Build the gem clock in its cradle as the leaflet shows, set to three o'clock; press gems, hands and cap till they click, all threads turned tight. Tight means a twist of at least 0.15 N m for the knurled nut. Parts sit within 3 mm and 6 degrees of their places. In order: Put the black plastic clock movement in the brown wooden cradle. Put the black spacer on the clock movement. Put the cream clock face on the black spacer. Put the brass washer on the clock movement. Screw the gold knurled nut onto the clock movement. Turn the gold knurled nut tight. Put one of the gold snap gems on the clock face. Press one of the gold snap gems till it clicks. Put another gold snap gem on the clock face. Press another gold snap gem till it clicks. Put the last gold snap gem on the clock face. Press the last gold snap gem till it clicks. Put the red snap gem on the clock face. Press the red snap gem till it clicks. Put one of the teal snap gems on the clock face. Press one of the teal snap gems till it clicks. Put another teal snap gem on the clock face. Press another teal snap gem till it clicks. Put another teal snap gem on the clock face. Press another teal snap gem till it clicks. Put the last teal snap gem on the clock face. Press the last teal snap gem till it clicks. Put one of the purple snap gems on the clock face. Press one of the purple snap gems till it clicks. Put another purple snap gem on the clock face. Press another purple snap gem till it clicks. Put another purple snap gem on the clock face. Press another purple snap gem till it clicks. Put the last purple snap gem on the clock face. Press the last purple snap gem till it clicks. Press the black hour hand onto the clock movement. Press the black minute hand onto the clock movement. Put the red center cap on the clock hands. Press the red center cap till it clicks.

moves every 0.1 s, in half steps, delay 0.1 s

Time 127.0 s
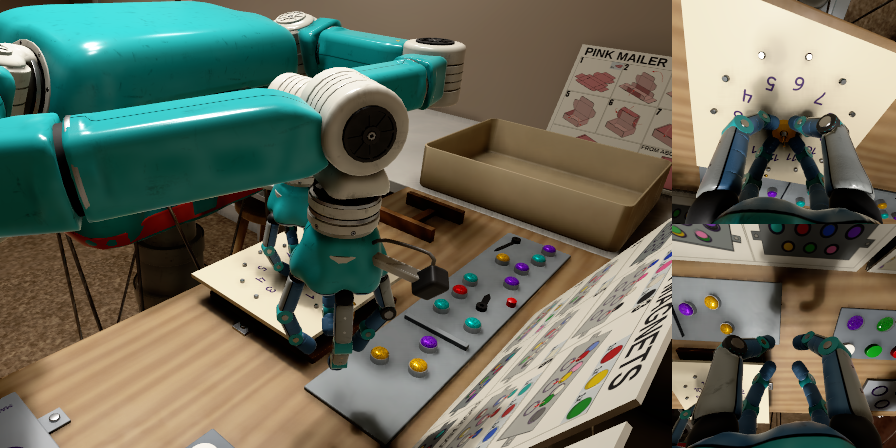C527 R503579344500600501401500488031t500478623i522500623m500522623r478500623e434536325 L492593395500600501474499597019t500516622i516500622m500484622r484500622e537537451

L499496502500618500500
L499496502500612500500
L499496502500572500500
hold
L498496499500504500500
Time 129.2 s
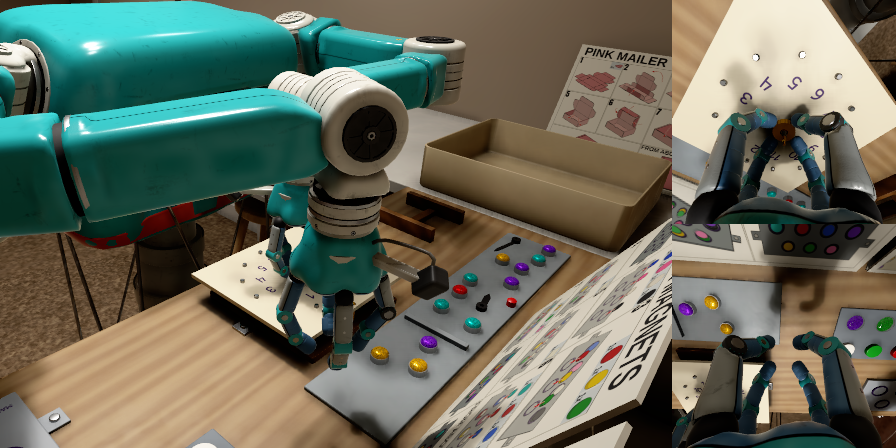C527 R503579344500600501401500488031t500478623i522500623m500522623r478500623e434536325 L492592395500600501420500559026t500520622i520500622m500480622r480500622e537536451

L497496501500382500500m500498501r499500501
L497496501500382500500r499500501
L499498502498382499500
L499498502498384499500i501500500
L500496500498384499500
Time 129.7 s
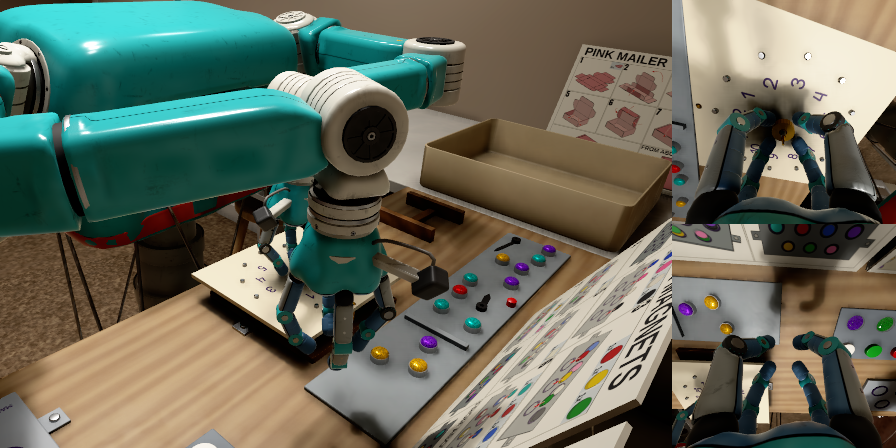C527 R503580344500600501401500488031t500478623i522500623m500522623r478500623e434536325 L492592395500600501411500454031t500522623i521500623m500478623r478500623e537536451

L500496500500382500500
L499498502500382500500
L499498502500382500500
L499496502498382499500
L499496502499382497500
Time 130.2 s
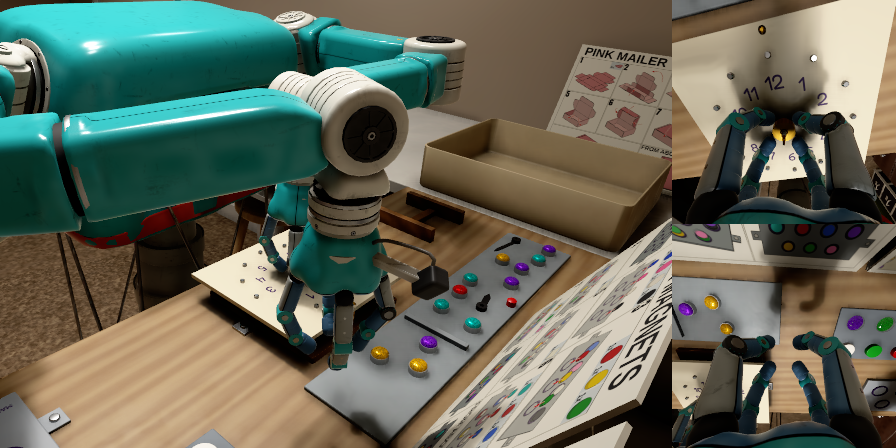C527 R503580344500600501401500488031t500478623i522500623m500522623r478500623e434536325 L492592395499600501500501400031t500522623i522500623m500478623r478500623e537536451

L497498501500382500500
L497498501500382500500
L499498502500384500500
L499498502498382499500
L499496502498382499500
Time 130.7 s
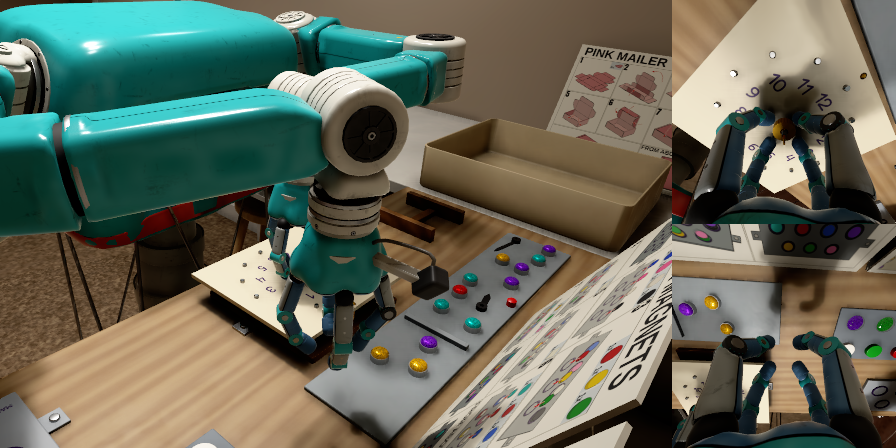C527 R503579344500600501401500488031t500478623i522500623m500522623r478500623e434536325 L492592395500600501590501455031t500522623i522500623m500478623r478500623e537535451

L499498502500382500500
L499500502500382500500
L500500500500408500500
L498498499500456500500
hold
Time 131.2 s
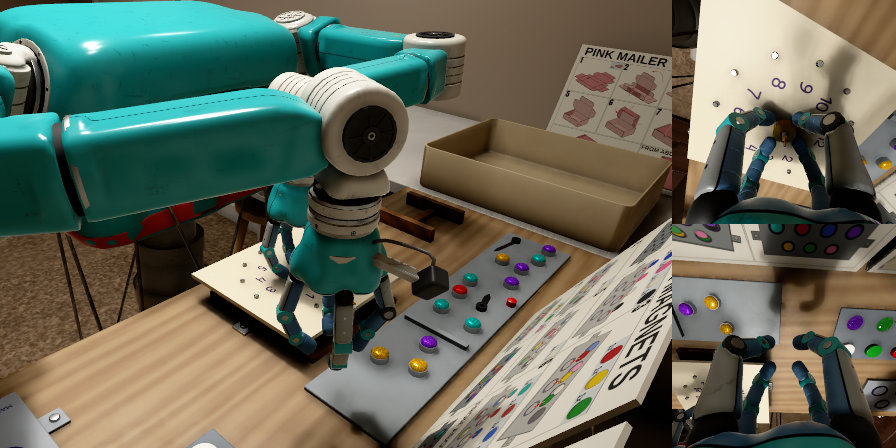C527 R503579344500600501401500488031t500478623i522500623m500522623r478500623e434536325 L492593395500600500582500557031t500522623i522500623m500478623r478500623e537534451

hold
hold
L499496502500504500500t500495500i495500500m500506500r506500500
L499496502500508500500
L499498502500514500500t500495500i495500500
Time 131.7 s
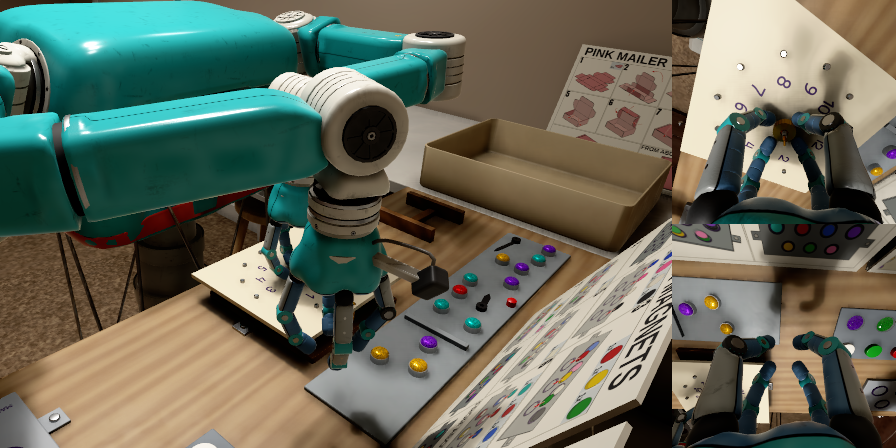C527 R503579344500600501401500488031t500478623i522500623m500522623r478500623e434536325 L492593395500600501583500556024t500519623i520500623m500481624r481500624e537534451

L499498502500528500500t500498499i497500499m500503498r503500498
L499498502500564500500t500495497i493500497m500508496r508500496
L499498502500598500500t500493496i490500495m500511494r511500494
L497498501500614500500
L497496501500620500500t500493497i489500495m500512495r512500495
